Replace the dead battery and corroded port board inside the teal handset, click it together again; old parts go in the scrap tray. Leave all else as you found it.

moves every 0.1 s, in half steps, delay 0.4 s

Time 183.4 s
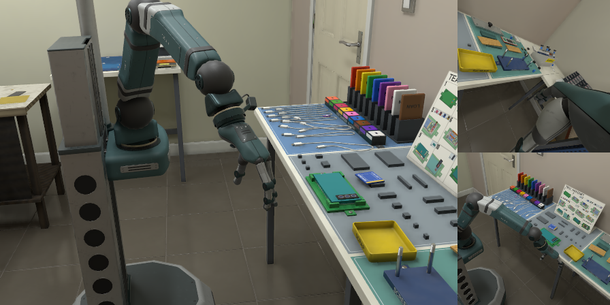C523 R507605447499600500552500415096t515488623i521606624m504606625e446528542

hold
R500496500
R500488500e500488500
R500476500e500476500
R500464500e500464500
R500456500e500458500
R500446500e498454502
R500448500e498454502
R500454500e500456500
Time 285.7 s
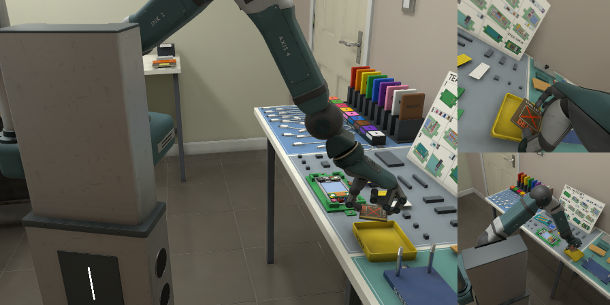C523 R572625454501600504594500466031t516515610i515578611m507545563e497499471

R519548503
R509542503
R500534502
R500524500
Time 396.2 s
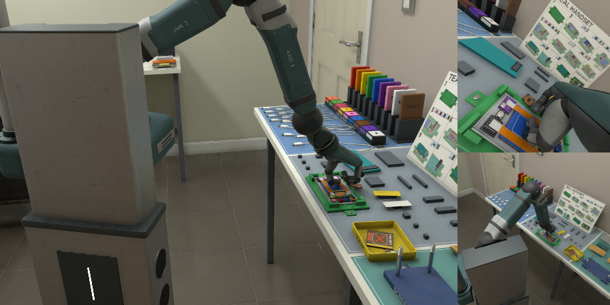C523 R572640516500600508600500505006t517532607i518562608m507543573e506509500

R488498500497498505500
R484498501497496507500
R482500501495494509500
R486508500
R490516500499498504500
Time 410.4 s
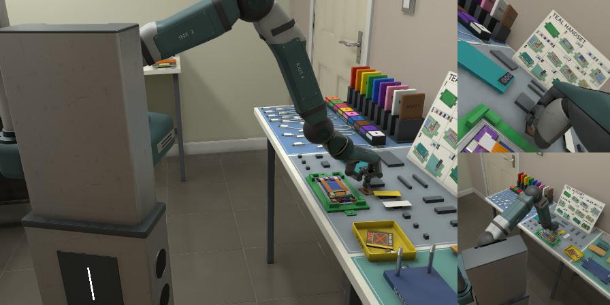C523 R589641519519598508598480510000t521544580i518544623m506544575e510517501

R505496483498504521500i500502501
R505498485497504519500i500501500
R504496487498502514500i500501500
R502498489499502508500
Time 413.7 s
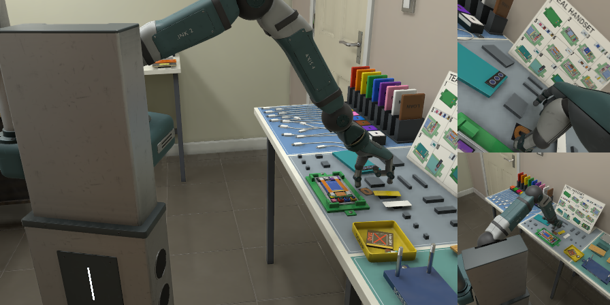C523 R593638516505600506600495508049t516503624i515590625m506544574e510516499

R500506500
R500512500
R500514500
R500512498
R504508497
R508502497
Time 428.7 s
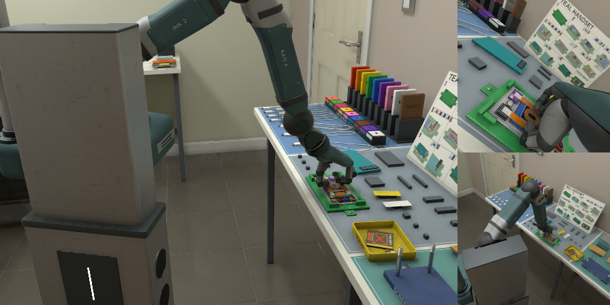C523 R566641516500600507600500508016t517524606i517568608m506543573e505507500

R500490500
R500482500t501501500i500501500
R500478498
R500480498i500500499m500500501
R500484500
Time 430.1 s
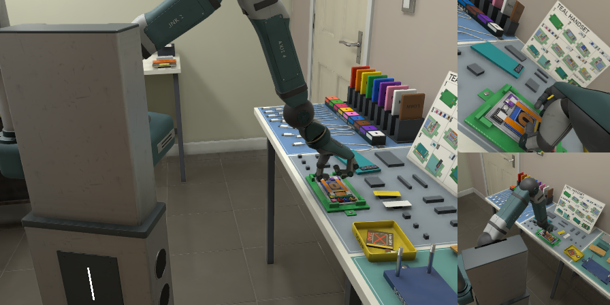C523 R566636516500600507600500508020t517522606i517571608m506543574e502503500

R565500452495502505500t500499501
R568500450495504505500t501499501
R570498449495502505500
R570500449495502505500
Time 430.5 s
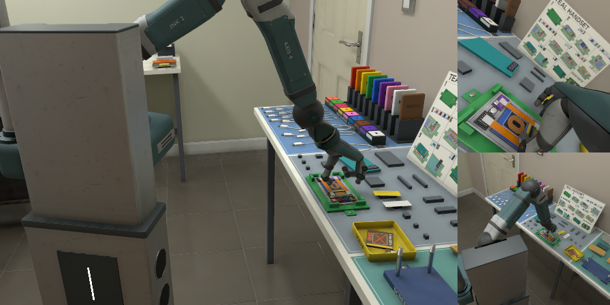C523 R572636512498600505600502506041t515509617i515586619m506543574e504505498

R567500452495500505500
R558500457495500505500
R546500463496500503500
R530506476
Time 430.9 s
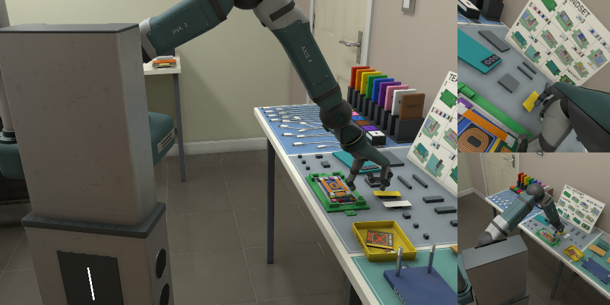C523 R586636502494600501600506504042t515508618i515586619m506543574e508511493

R516514487
R505512495500500500500
hold
hold
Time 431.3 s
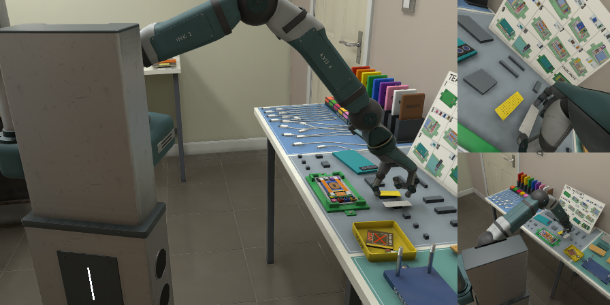C523 R598636493490599498599510503042t515508618i515586619m506543574e512519489

R500504500
R502510500
R502516500
R500514500
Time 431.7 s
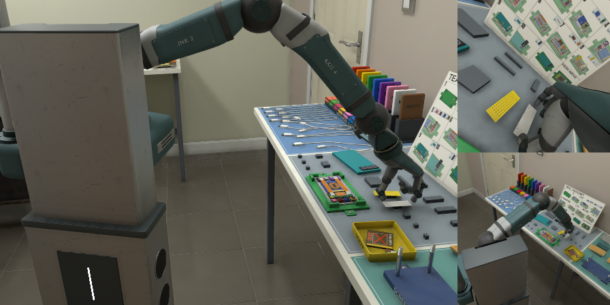C523 R600638492490599498599510503042t515508618i515586619m506543574e513522488

R498510500
hold
R500500500
Rt500502497i500496494
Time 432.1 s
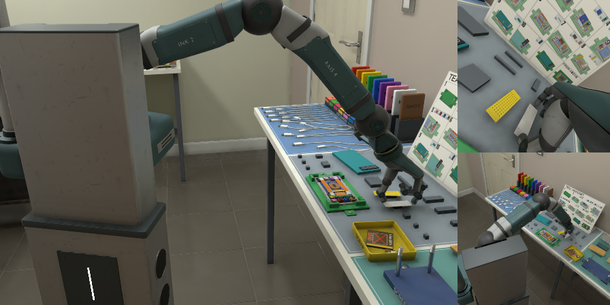C523 R601640491490599498599510503042t515508618i515586619m506543574e514523488

Rt500503499i500498500
R500500500t500504499i500497500m500500498
Rt500501498i499500500m500501500
Rt500502500i500497498m500500499
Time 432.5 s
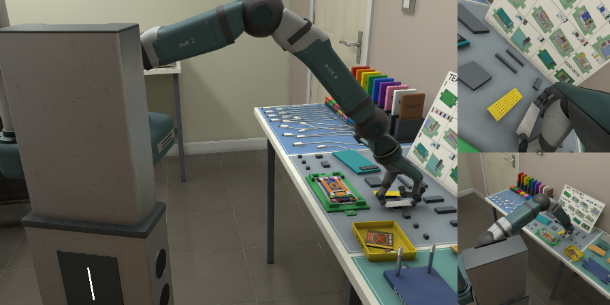C523 R600641492490599498599510503042t515508618i515586619m506543574e514524488

Rm500500498
Rm500500497
Rm500500497
Rm500500497
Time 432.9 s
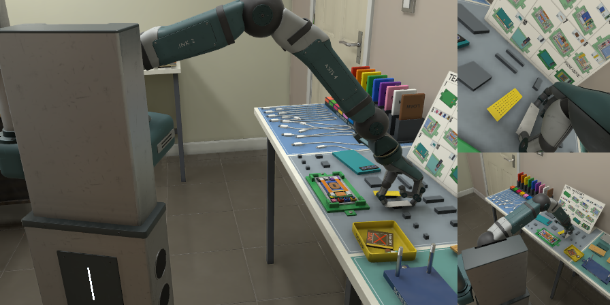C523 R601641492490599498599510503038t515511616i515583618m506544573e514524488

R500498500
R500496500
R500494500m500500499
R500494500
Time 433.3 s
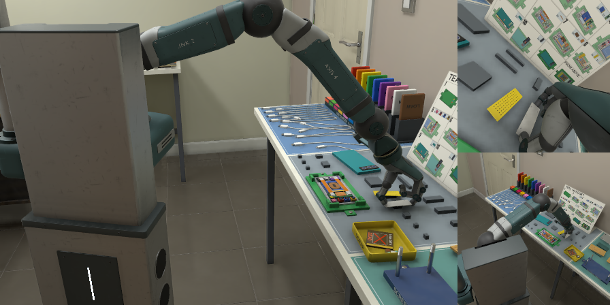C523 R601641492490599498599510503038t515510617i515582616m506544570e514524488

hold
R498498500
hold
hold
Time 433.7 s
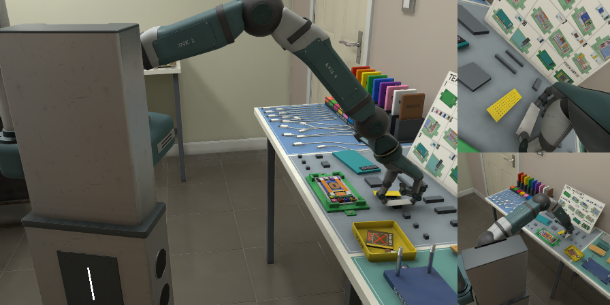C523 R601640492490599498599510503038t515510617i515582616m506544569e514524488

R500490500
R496480501
R483478505
R470486511
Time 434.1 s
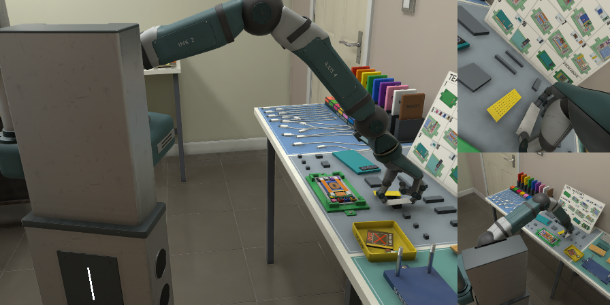C523 R600640492490599498599510503038t515510617i515582616m506544568e514523488

R458494517502498500500
R451498521
R447500521502498498500
R447500521
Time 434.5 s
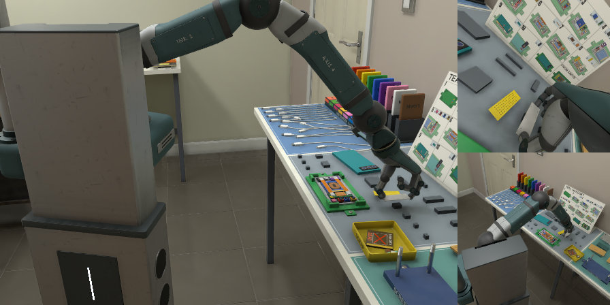C523 R598636492490599498599510503038t515510617i515582616m506544568e512520488

R447500521502498500500
R447500521500498500500
R447500521502498500500
R447500521502498500500
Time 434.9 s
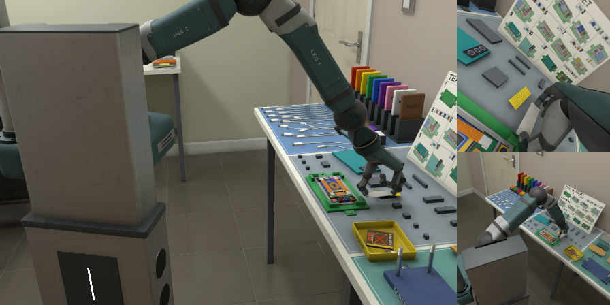C523 R588636496492600498600508504038t515510617i515582616m506544568e509513490

R449500521502496500500
R454500518
R470506513
R485512507
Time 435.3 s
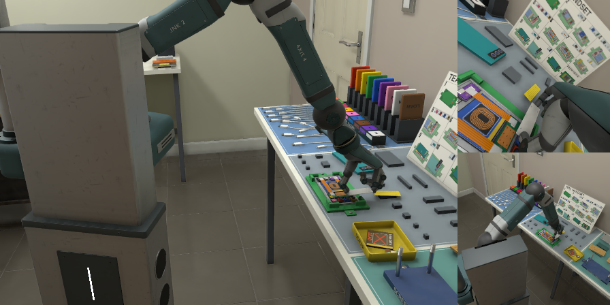C523 R577636500492600499600508506038t515510617i515582616m506544568e506508492

R494510503
hold
hold
R498502502
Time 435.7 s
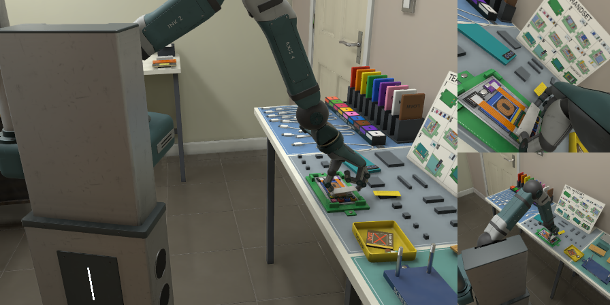C523 R569637503493600500599507508038t515510617i515582616m506544568e503504494

R498504502
R498504502
R498502500i500499500
R500500500t500501500
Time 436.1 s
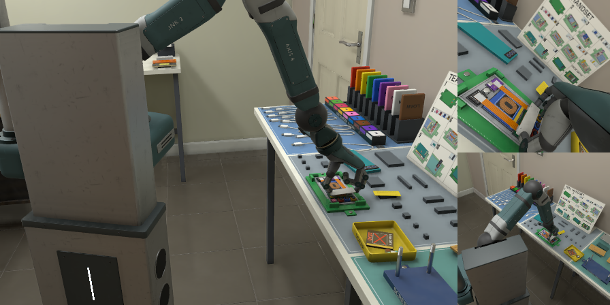C523 R569638504493600500599507508038t515510617i515582616m506544568e504505494

R500496500t500499502i500501502
R500494500t500496505i500501504
R500494500t500497506i500502506
R500496500t500498504i500504505m500500502
R500496500t500499502m500500504
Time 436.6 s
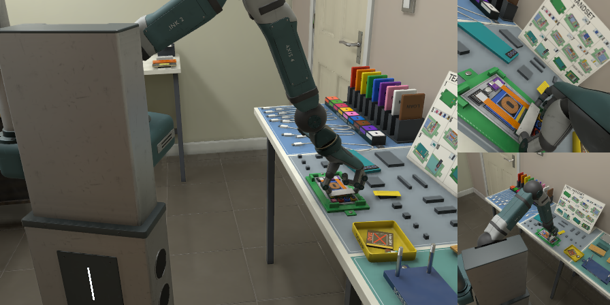C523 R568638504493600500599507508038t515510617i515582616m506544568e504505494

R500492500i500503501m500500505
R500488500t500498500
R500484500m500500502
R500486500m500500501
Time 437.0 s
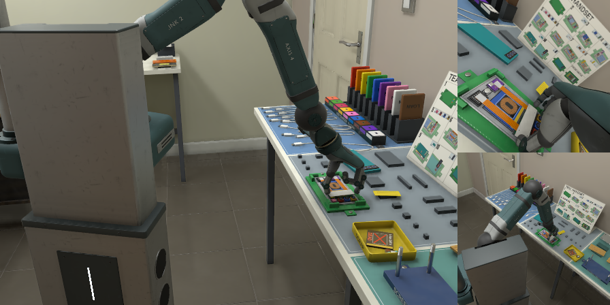C523 R569637504493600500599507508043t515507622i515586622m506544569e503505494

R500490500
hold
hold
hold
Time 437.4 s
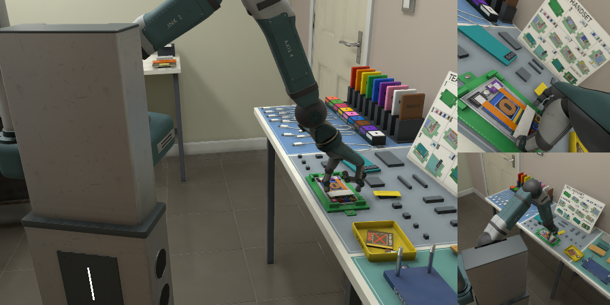C523 R568635504493600500599507508045t515506623i515588623m506544573e502503494

R498504500500500498500t501505495i501491488
R498506500501500496500t501510487i501488485
R496508501501500494500t501510484i501490486
R496508499499500494500t501510488i500498494
R496510499499498496500t500503494i500498498
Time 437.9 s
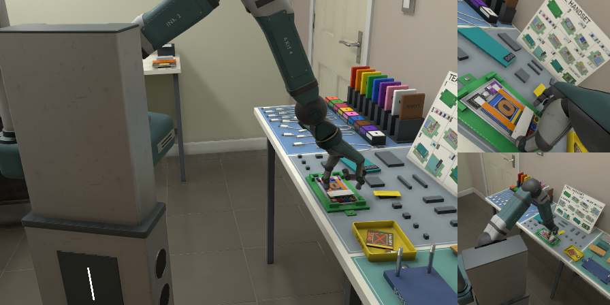C523 R568634504493600500599507508046t515505623i515588623m506544574e502502494

R498510498499500496500t500503499i500498500
R498510498499500494500t500502499i501497499
R498508498t500502500i500499500
R496504501500500498500i500498500
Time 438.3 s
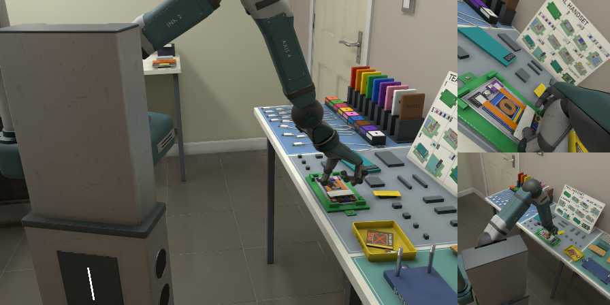C523 R568635504496600500600504508028t516516608i516576608m506544574e502503494

R498502500i500500501
R500506500
R500512500i500501500
R500514500
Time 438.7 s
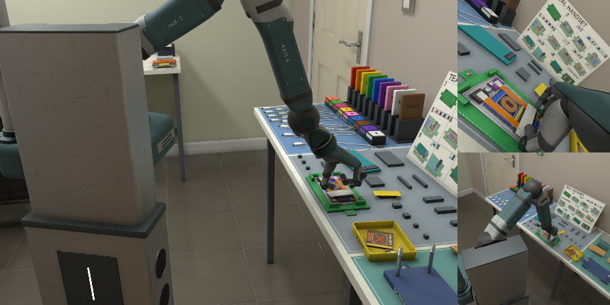C523 R568637503499600500600501508024t516520606i517574607m506544574e503504494

R500514500
R500508500502502498500
R500504500502504500500
R500504500504504501500
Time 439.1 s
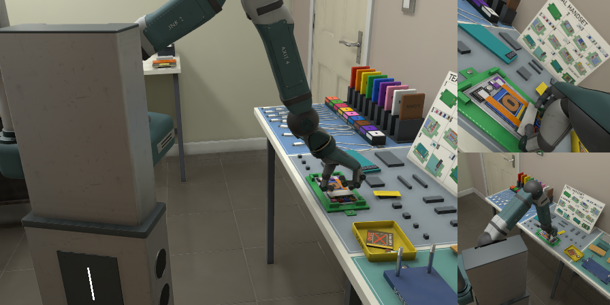C523 R567639504499600500600501508023t516520606i517574608m506544574e504505494

R500504500504504501500
R500504500504504499500t501499500
R498504498502504500500
R498510498
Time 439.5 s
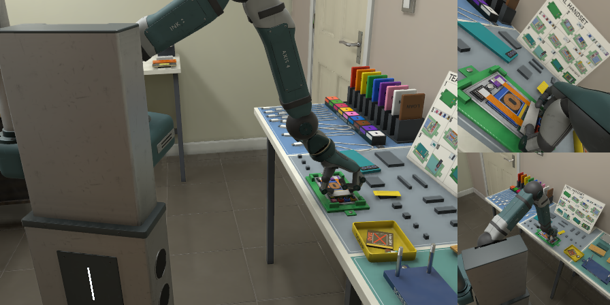C523 R567640504500600501600500507023t516520606i517574607m506544574e505507494

R498518500
R498524500500502502500i499501502
R498530500
R498530500t500500501
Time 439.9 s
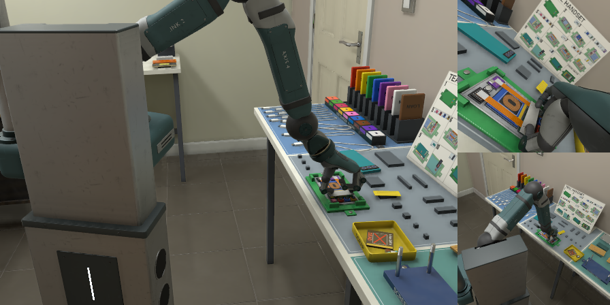C523 R568640504500600503600499504024t516520606i517574607m506544574e505507494

R498530500
Ri499501503
Ri499501504
R498528500t500499502
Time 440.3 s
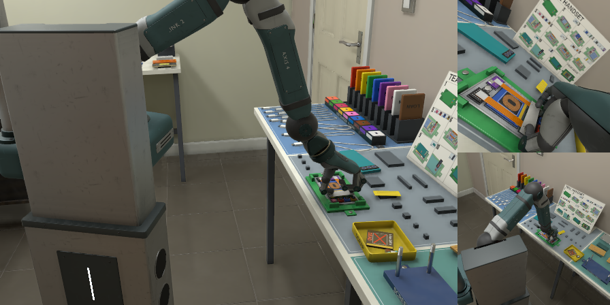C523 R568641504501600504600499503024t516520606i517573606m506544574e506508494

R498520500
R498508500i499502504
R498496500
R498482500
R498474500
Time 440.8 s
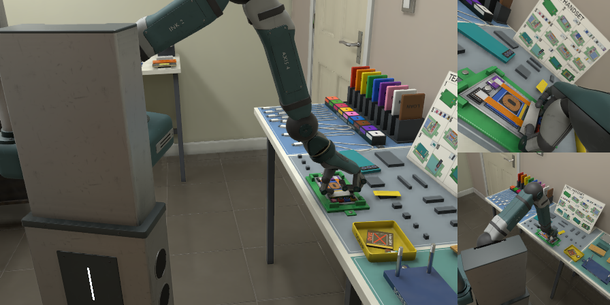C523 R568641504500600504600499503024t516520606i517573606m506544574e506508494

R498474500t500500499i500500499
R500484500i500499498
hold
Ri500499498
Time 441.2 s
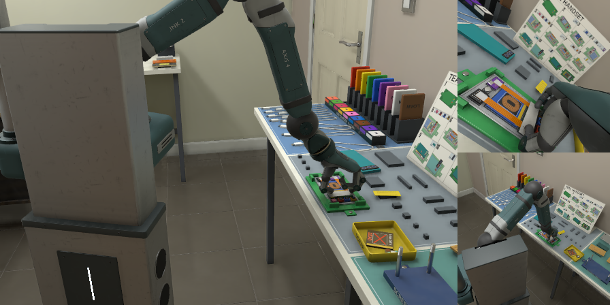C523 R568639504500600504600500503025t516519607i516575610m506544574e504506494

hold
R502500500t499495502i499506502
R510500500t499490510i499511511
R522500500502502502500t499489511
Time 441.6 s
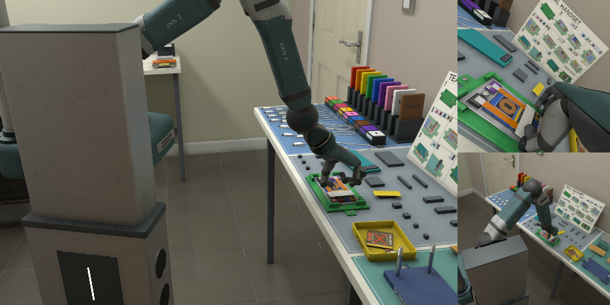C523 R567636504500600504600500503024t516519607i516574608m506544574e502503494

R536500500503506504500i500506507
R553500499505506505500t498497503i500502502
R567500499505508505500
R577500499505510505500t500500501
R579500498505510507500t501500500
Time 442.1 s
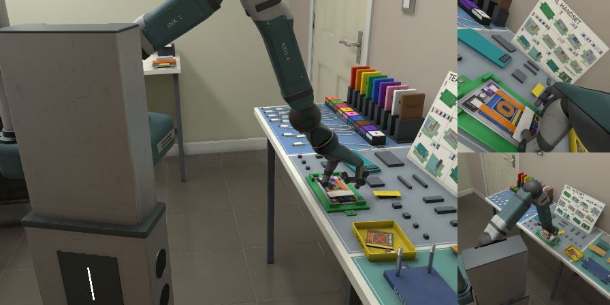C523 R570636504499600504600501502038t515511615i515584617m506544574e503504494

R577500499505510507500
R569500498505508505500
R555502499505506503500
R534508498502504502500
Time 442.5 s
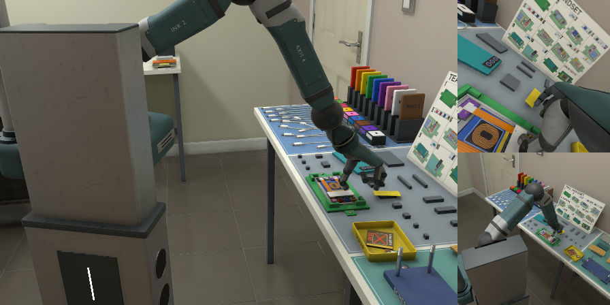C523 R582636504495600508600505497042t514508618i515586619m506544574e507509494

R516514499
R506512499
hold
hold
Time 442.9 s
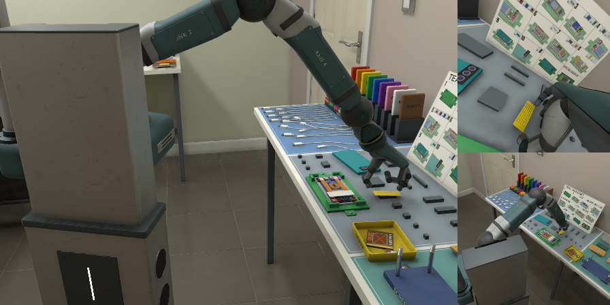C523 R596636504491599511599510491042t515508618i515586619m506544574e511517493

R498500500
hold
hold
R500506500
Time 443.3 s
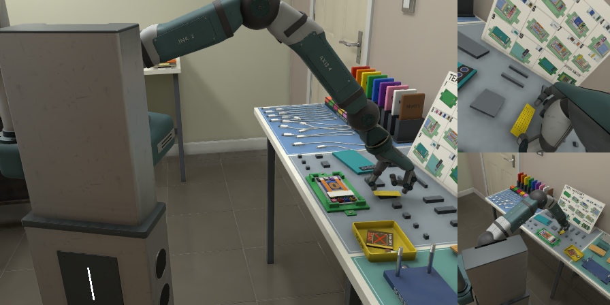C523 R599638504491599511599510490042t515508618i515586619m506544574e513521493

R500512500
R500516500
R500514502
R500508502
R500504500
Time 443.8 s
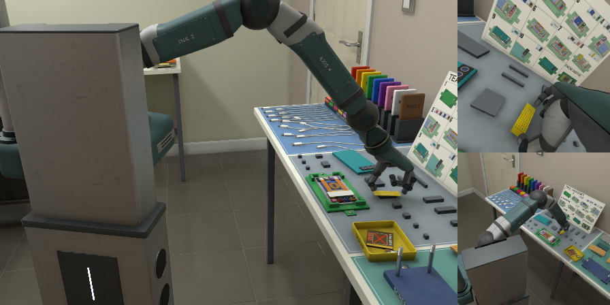C523 R599639504491599511599510490042t515508618i515586619m506544574e513521493

hold
Rt500503495i500497496
Rt500503500i500496500m500500499
R500502500t500501498i500497495m500500501
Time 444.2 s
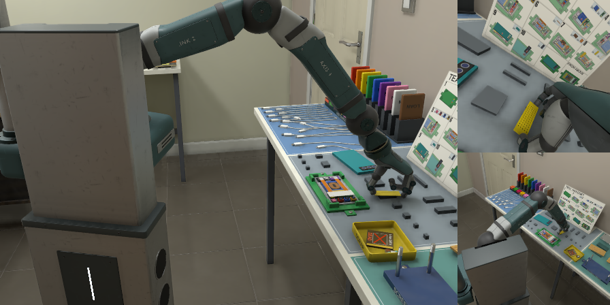C523 R599641504491599511599510490042t515508618i515586619m506544574e513523493

Rt500501500i500499500
R500500500t500503499i500498499m500500498
Rt500503499
Rm500500497
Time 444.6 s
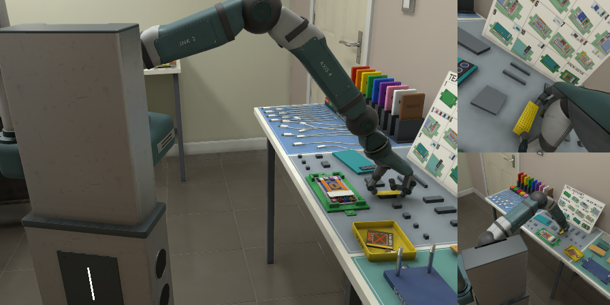C523 R599641504491599511599510490038t515510616i515583617m506544574e513523493

Rm500500497
Rm500500497
R500496500
R500494500
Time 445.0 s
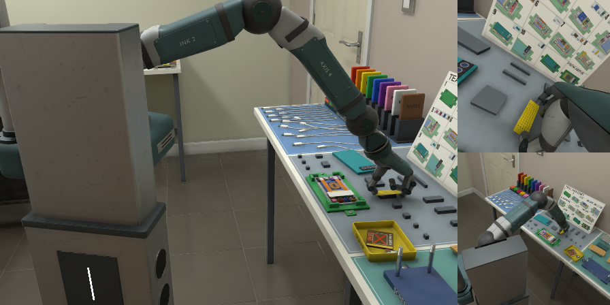C523 R599641504491599511599510490036t515511615i515582616m506544572e514523493

R500492500m500500499
hold
hold
hold
R498488500
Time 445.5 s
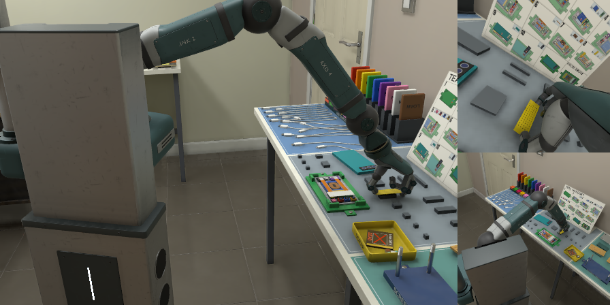C523 R599641504491599511599510490036t515511615i515582616m506544569e513522493

R496478503
R488478510
R475486519500498500500
R464492525500496498500
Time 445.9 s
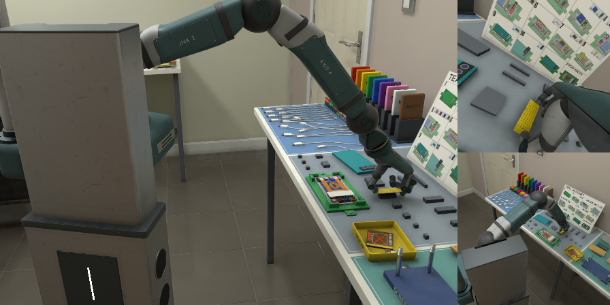C523 R599640504491599511599510490036t515511615i515582616m506544568e513522493

R456496530500494498500
R453498535500492500500
R451500535500492500500
R453500535500492500500
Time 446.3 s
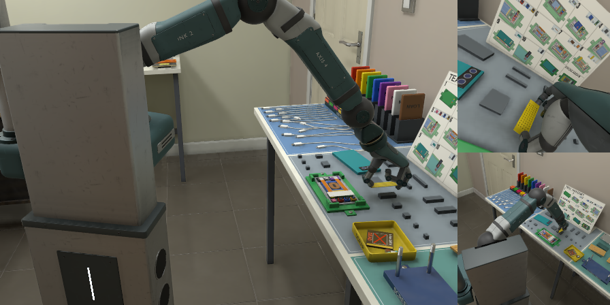C523 R595636506492599512599510491036t515511615i515582616m506544568e511518494

R453500535500492500500
R453500535500492500500
R453500535502492500500
R453498535502492500500
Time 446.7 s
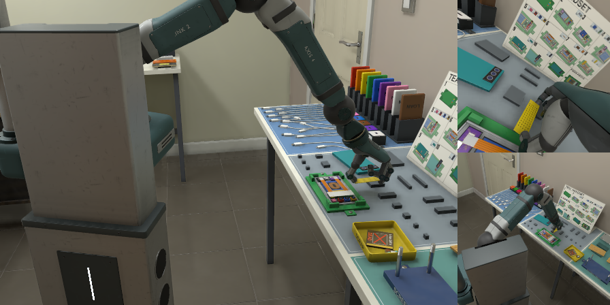C523 R585636513492599511600509497036t515511615i515582616m506544568e508512497

R453500535500492500500
R455500534500492500500
R459502532500492500500
R472506523
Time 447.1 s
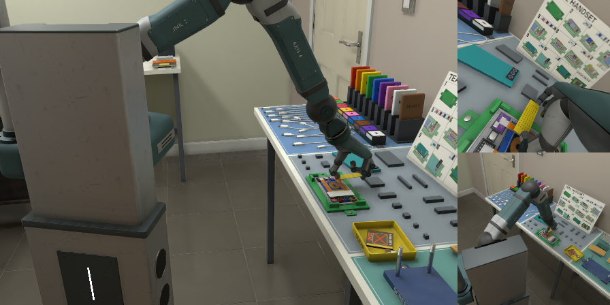C523 R576636519492599511600508502036t515511615i515582616m506544568e505508501

R484510513500498500500
hold
hold
hold
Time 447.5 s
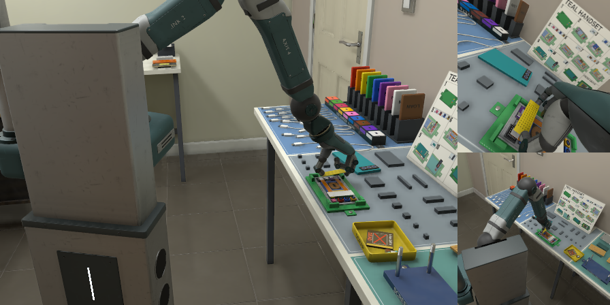C523 R567636526492599510599507508036t515511615i515582616m506544568e502505504

R498504502
R498506502
R498508502
R500506500500500498500
R500502500t500501500i500499500
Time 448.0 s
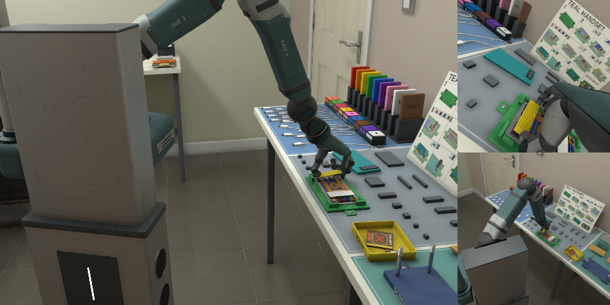C523 R566637527492599510599507508036t515511615i515582616m506544568e502505505

R498498500t500499502i500501502
R498494500t500497506i500501505
R500492500t501496507i500504507
Rt500496506i500504506m500500502
